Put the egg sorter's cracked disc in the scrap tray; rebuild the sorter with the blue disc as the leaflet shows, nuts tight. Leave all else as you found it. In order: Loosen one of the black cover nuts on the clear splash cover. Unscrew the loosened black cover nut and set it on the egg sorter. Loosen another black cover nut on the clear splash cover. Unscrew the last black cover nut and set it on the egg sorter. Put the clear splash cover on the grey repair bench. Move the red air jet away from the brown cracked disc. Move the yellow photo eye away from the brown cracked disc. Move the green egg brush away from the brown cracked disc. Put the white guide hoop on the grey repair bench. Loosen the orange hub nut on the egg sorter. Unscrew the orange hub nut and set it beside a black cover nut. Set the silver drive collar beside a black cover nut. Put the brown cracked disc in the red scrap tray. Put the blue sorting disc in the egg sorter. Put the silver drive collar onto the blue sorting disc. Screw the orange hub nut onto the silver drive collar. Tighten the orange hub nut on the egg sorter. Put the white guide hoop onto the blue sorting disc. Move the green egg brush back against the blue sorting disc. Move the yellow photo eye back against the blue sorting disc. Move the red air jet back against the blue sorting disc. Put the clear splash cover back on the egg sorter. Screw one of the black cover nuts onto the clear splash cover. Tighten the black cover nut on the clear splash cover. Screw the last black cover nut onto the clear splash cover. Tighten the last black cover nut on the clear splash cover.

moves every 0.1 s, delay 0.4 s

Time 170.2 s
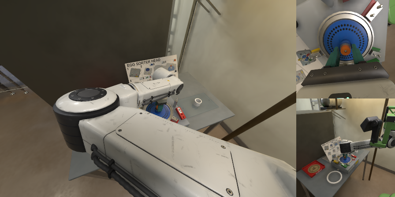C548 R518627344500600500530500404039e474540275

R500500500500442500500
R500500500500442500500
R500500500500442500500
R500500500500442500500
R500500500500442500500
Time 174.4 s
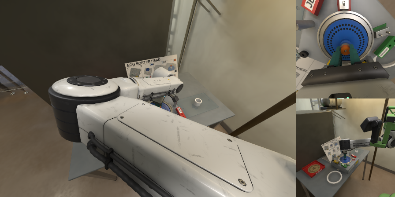C548 R517627344500600500445500417026e475534277

R501500500500558500513
R501500500500537500500
hold
R500500500500502500500
hold
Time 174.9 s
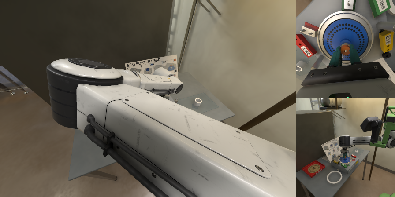C548 R517627344500600500401500513026e476529280

hold
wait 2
R500499499500476500500
R500499499500453500500
R500500500500443500500
R500500500500442500500
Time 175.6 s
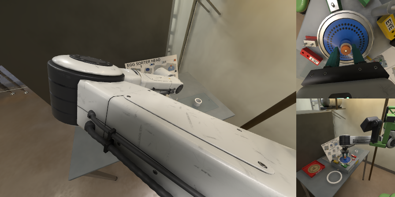C548 R518627344500600500406500534039e477528281

R500500500500442500500
R500500500500442500500
R500500500500442500500
R500499500500442500500e497516492
R500500500500442500500
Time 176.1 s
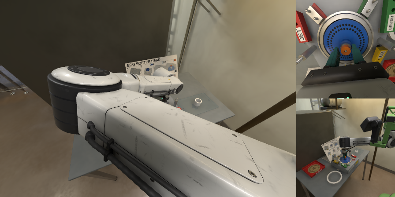C548 R518627344500600500413500451039e476531279

R500500500500442500500
R500500500500442500500
R500499500500442500500
R500500500500442500500
R501500499500442500500
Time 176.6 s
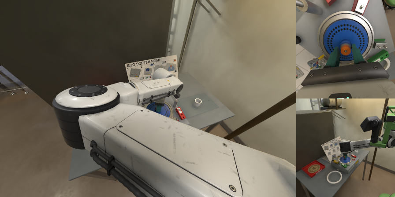C549 R516629343500600500501500400039e474539274

R500500499500442500500
R500500500500443500500
R500500500500442500500
R500499500500442500500
R501499500500442500500
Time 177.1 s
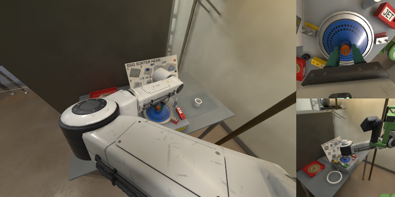C549 R516628342500600500587500452039e473546271

R501500500500442500500e504522495
R500500500500442500500
R500500500500442500500
R500499500499442500500
R500500500499442500500
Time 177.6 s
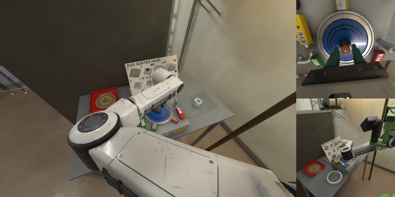C549 R516628343500600500585500552039e474555268

R500500500500443500500
R500500500500446501460
R500500499500465500500
R500500500500487500500
hold
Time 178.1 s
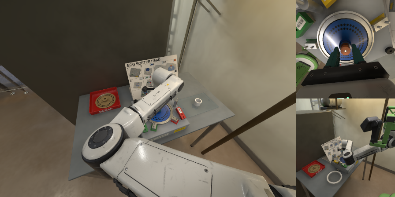C548 R517627344500600500497500600039e478564268

hold
hold
hold
hold
R501500500500523500500
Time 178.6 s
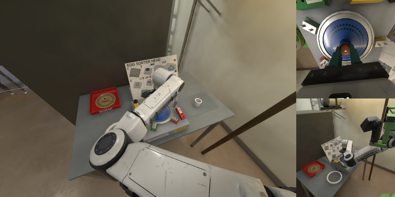C548 R517627344500600500458500591027e480570267

R501500500500546500500
R501500500500556500500
R501500500500557500500
R501500500500557500500
R501500500500557500500
R501500500501557500500
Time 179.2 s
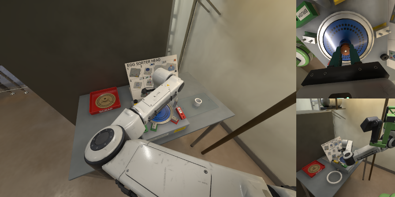C548 R517627344500600500499500600027e478566267

R500500500501557500500
R500500500500557500500e498485505
R501500500500557500500
R501500500501557500500
R501500500500557500500
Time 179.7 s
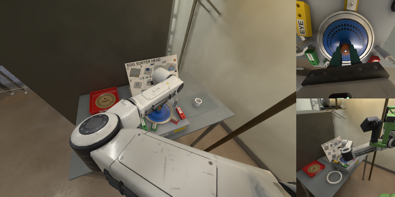C548 R517627344500600500585500552027e475555270

R500500500500557500500
R500500500501557500500
R500500500501557500500
R500500500500557500500
R501500500501557500500
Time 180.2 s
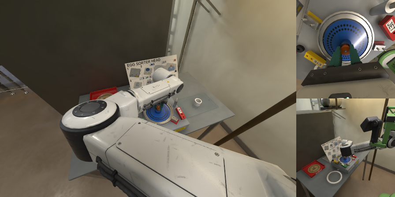C548 R517628344500600500588500453027e474547273

R501500500501557500500e500491502
R500500500500557500500
R500500500500557500500
R500500500500557500500
R500500500500557500500
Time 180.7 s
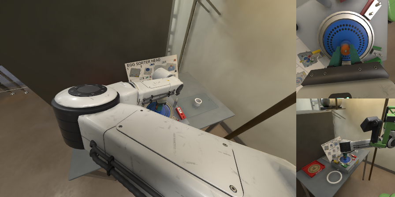C548 R517628344500600500504500400027e474538276

R500500500500557500500
R500500500500557500500
R500500500500557500500
R501500500500553500513
R501500500500534500500
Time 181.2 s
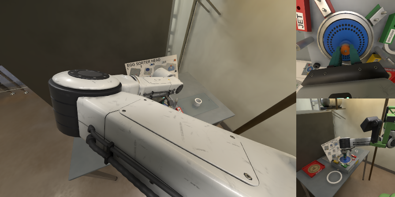C548 R517628344500600500416500446027e475532279

R501500500500513500500
R500500500
hold
hold
hold
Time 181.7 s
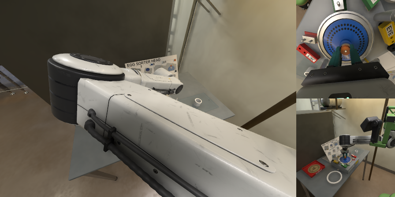C548 R518628344500600500403500525033e477527281

hold
R500499500500477500500
R500499500500453500500
R500500500500443500500
R501500500500442500500e497515494
R500500500500442500500
R500500500501442500500
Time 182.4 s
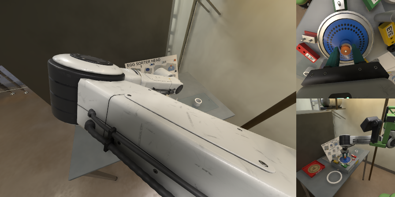C548 R517628344500600500401500513040e477528281

R500500499500442500500
R500499500500442500500
R501500500500442500500
R500500500500442500500
R500500500500442500500
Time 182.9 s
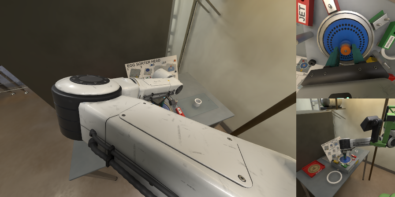C549 R515629343500600500441500420040e474536276

R500500500500442500500
R501500500500442500500
R500500499500442500500
R500500500500442500500
R500499500500443500500e500519493
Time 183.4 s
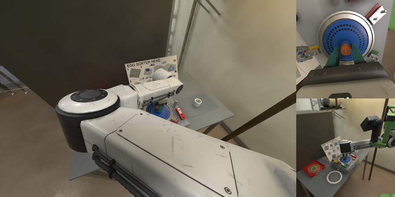C549 R515629343500600500541500409040e473542273

R501500500500443500500
R500500499500442500500
R500499500500442501500
R500500500500442500500
R500500501500442500500
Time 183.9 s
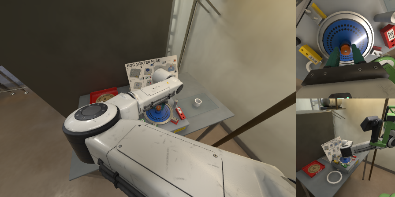C549 R516629343500600500600500491040e474550270

R500500500500442500500
R501500499500442500500e507523495
R500500499500442500500
R500500500499442500500
R500499500499446500460
